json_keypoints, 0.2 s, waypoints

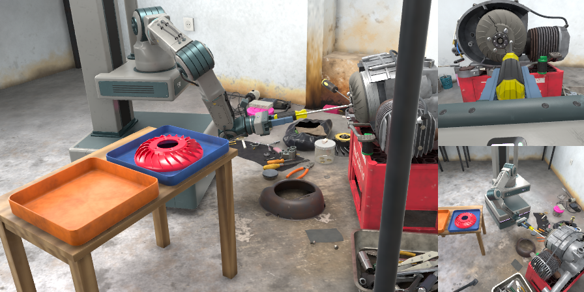R 570 -68 353, 97 13 18, 13 -99 3, 31. Base. Camera 746 -1589 952, -25 87 -42, 97 25 -6
{"arm": {"points": [452.7, -83.3, 330.7, 566.5, -42.6, 351.7, 572.9, -93.0, 353.4]}, "base": [0.0, 0.0, 0.000]}

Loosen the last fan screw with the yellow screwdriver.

{"arm": {"points": [453.7, -85.1, 333.5, 570.7, -53.4, 345.0, 571.0, -88.7, 365.8]}}
